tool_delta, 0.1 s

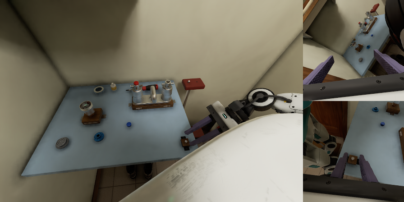R 159 446 203, -69 71 -15, -21 0 98, 37. L -341 167 -119, 17 38 91, 70 60 -38, 128. Base. Head -30 48. Camera 497, 0 74 67, 100 0 0

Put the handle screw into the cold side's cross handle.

R501500506 B500500500
